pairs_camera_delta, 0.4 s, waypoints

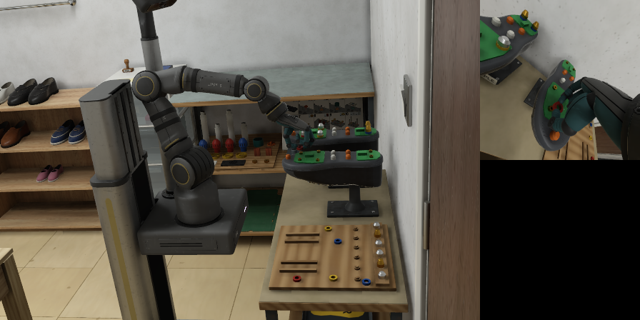R 173 -30 1614, 13 92 36, 93 1 -36, 7, tips 14 25 90, 15 52 92, 5 37 55. Base. Camera 790, -11 -92 -38

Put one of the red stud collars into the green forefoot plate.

position x=+3 y=+6 z=+6 rotation rx=+0.3 ry=-0.1 rz=-0.2 grip=-7 thumb thumb_x=+0 thumb_y=+2 thumb_z=-1 index index_x=+0 index_y=-3 index_z=-1 middle middle_x=+0 middle_y=+0 middle_z=+0 | base forward=+0 left=+0 turn_left=+0.0
